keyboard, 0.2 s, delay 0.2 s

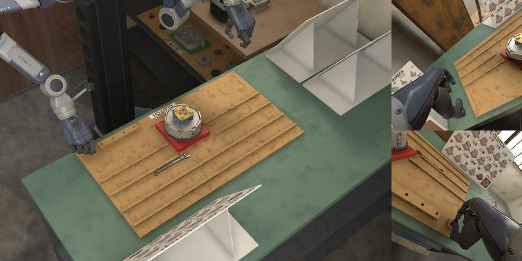R -307 1266 979, 2 100 -3, 61 -4 -79, 3, tips 18 33 106, 19 59 109, 6 44 65, -10 41 59, -22 41 53. L 178 1101 1332, 0 100 0, -62 0 79, 24, tips 16 -20 106, 16 -74 108, 6 -44 74, -10 -40 66, -22 -39 59. Base. Camera 1303, 3 76 65, 100 -3 0

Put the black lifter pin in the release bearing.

R> d31 r15 w11 x3 ring -1 1 -1
